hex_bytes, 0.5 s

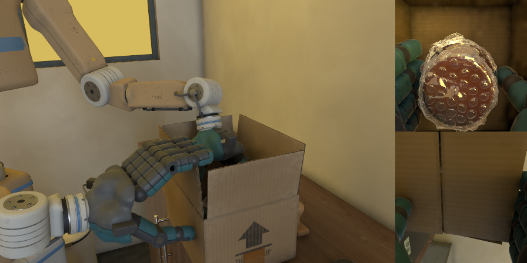R -35 287 515, 87 12 49, 11 -99 5, 146, tips 0 -88 180, 43 85 183, 14 85 183, -14 85 183, -43 85 183. L 45 387 633, 14 93 -35, -93 0 -37, 99, tips 0 62 180, 43 -63 183, 14 -63 183, -14 -63 183, -43 -63 183. Camera 472, -1 31 95, 100 4 0

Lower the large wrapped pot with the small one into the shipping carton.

80080080080080080016580080080080080080080080080080080080080080080079F80392A80080080075C800800800800800800800800800800800800800800800
